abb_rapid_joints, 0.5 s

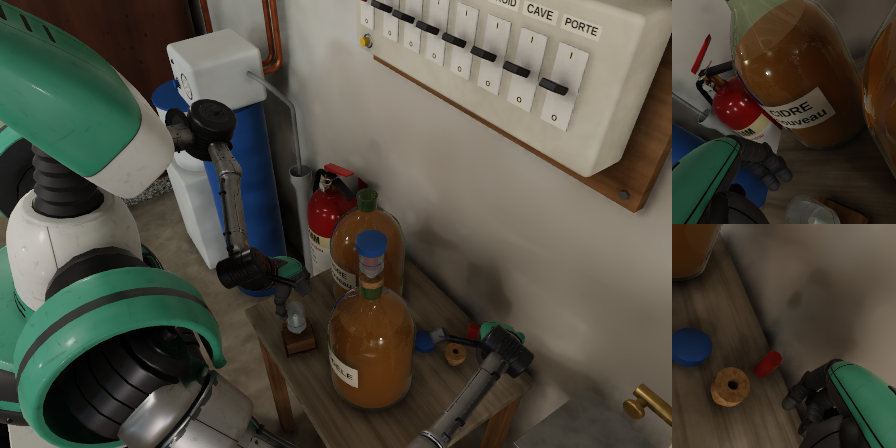R joints 47 39 -36 75 66 -54 -31, 618 -251 75, 0 -1 -100, 77 64 0, 39, tips 15 10 125, 15 84 126, 6 43 74, -10 41 66, -21 40 60. L joints 90 22 -109 127 42 -109 142, 361 39 144, 0 -1 -100, -83 -56 0, 59, tips 15 -10 125, 24 -83 125, 6 -84 125, -10 -40 66, -21 -39 60. Torso joints 162. Base. Camera 125 -577 935, 36 65 -67, 85 -53 -5
T_ROB_R: MoveAbsJ [46.5,39.4,-35.9,74.5,65.9,-54.1,-30.6], vmax, fine, tool0;
T_ROB_R: g_MoveTo 39.0;
T_ROB_R: Set_thumb [15.0,9.7,124.6];
T_ROB_R: Set_index [15.2,84.0,125.8];
T_ROB_R: Set_middle [6.1,43.4,74.5];
T_ROB_R: Set_ring [-9.9,40.7,66.1];
T_ROB_R: Set_little [-20.9,39.5,59.6];
T_ROB_L: MoveAbsJ [89.6,22.1,-109.0,126.9,42.5,-108.6,142.3], vmax, fine, tool0;
T_ROB_L: g_MoveTo 58.8;
T_ROB_L: Set_thumb [15.2,-9.9,124.5];
T_ROB_L: Set_index [23.8,-83.5,125.4];
T_ROB_L: Set_middle [6.4,-83.9,125.3];
T_ROB_L: Set_ring [-10.1,-39.9,66.4];
T_ROB_L: Set_little [-20.9,-38.7,59.7];
Set_torso [161.8];
Set_base [0.0,0.0,0.0];

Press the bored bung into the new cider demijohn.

T_ROB_R: MoveAbsJ [48.3,37.8,-38.5,76.0,69.2,-56.2,-46.5], vmax, fine, tool0;
T_ROB_R: g_MoveTo 34.0;
T_ROB_R: Set_thumb [15.0,13.1,124.6];
T_ROB_R: Set_index [15.2,80.9,125.8];
T_ROB_R: Set_middle [6.1,43.4,74.1];
T_ROB_R: Set_ring [-9.9,39.7,66.1];
T_ROB_R: Set_little [-20.9,38.5,59.6];
T_ROB_L: g_MoveTo 59.3;
T_ROB_L: Set_thumb [15.3,-9.6,124.5];
T_ROB_L: Set_index [23.8,-83.3,125.4];
T_ROB_L: Set_middle [7.1,-83.9,125.3];
T_ROB_L: Set_ring [-10.3,-40.1,65.6];
T_ROB_L: Set_little [-21.3,-38.7,59.6];
Set_base [0.1,-0.1,0.0];
